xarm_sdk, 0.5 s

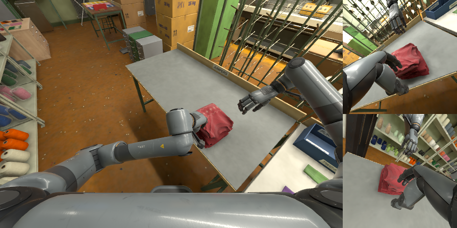R 502 -411 192, -2 9 -100, -18 98 9, 55, tips 17 11 124, 27 82 125, 6 82 125, -16 83 121. L 387 -118 189, 6 -5 -100, -71 70 -8, 55, tips 16 -11 124, 27 -82 125, 6 -83 125, -16 -83 121. Base. Head 0 53. Camera 125 0 661, 60 0 -80, 0 -100 0
right.set_servo_cartesian([502.3, -411.4, 192.3, 174.8, 0.1, -169.4])
right.set_gripper_position(483)
right.move_thumb(16.6, 11.2, 123.7)
right.move_index(26.8, 82.1, 124.7)
right.move_middle(5.6, 82.4, 124.8)
right.move_ring(-15.8, 82.5, 121.3)
left.set_servo_cartesian([387.3, -117.6, 188.6, -175.5, 0.0, -134.4])
left.set_gripper_position(486)
left.move_thumb(16.4, -11.0, 123.7)
left.move_index(26.8, -82.2, 124.6)
left.move_middle(5.6, -82.6, 124.5)
left.move_ring(-15.8, -82.8, 121.0)
base.move(0.0, 0.0, 0.0)
head.move(0.0, 53.0)

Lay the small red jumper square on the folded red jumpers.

right.set_servo_cartesian([483.2, -438.2, 211.4, 177.1, 0.3, -176.0])
right.set_gripper_position(534)
right.move_thumb(16.5, 8.2, 123.7)
right.move_index(26.8, 84.1, 124.7)
right.move_middle(5.6, 85.3, 124.8)
right.move_ring(-15.8, 84.5, 121.3)
left.set_servo_cartesian([383.0, -61.0, 204.3, -178.0, 0.2, -134.4])
left.set_gripper_position(521)
left.move_thumb(16.4, -9.0, 123.7)
left.move_index(26.8, -84.2, 124.6)
left.move_middle(5.6, -85.2, 124.5)
left.move_ring(-15.8, -84.8, 121.0)
